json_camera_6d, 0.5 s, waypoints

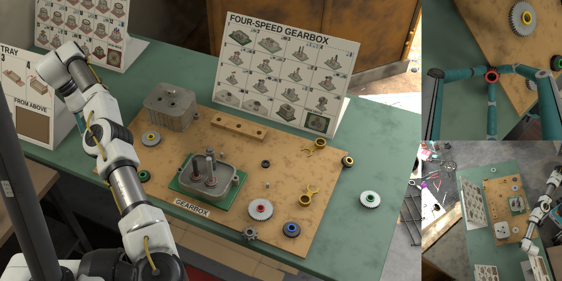R -313 -5 1521, 51 70 50, 1 58 -82, 20, tips 0 -16 198, 14 8 198, -15 9 199. Base. Camera 1157, -7 -64 -77
{"arm": {"position": [-0.313, -0.005, 1.521], "rotation": [0.861, -0.419, -0.290, 0.005, 0.577, -0.817], "gripper": 0.020, "thumb": [0.000, -0.016, 0.198], "index": [0.014, 0.008, 0.198], "middle": [-0.015, 0.009, 0.199]}, "base": [0.000, 0.000, 0.000]}

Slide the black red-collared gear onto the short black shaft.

{"arm": {"position": [-0.298, -0.013, 1.494], "rotation": [0.867, -0.421, -0.266, 0.026, 0.572, -0.820], "gripper": 0.005, "thumb": [0.000, 0.002, 0.192], "index": [-0.008, -0.004, 0.189], "middle": [0.008, -0.005, 0.189]}, "base": [0.000, 0.000, 0.000]}
